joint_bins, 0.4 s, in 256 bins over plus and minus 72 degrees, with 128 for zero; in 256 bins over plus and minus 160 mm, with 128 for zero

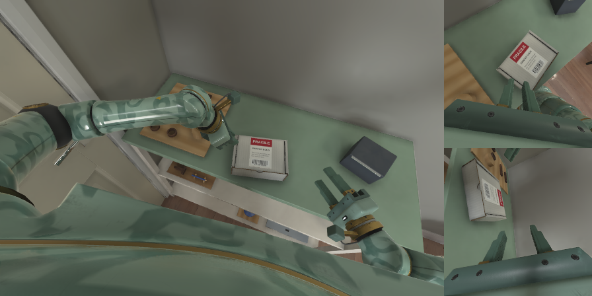R joints 49 66 -117 121 -62 -61 61, 346 -201 170, 83 52 -21, 22 4 97, 50. L joints 47 39 -72 113 68 -73 32, 413 69 161, 29 -42 -86, -84 -54 -2, 18. Torso joints 483. Base. Head 15 60. Camera 91 17 664, 48 13 -87, 26 -97 0

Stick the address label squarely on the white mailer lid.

done
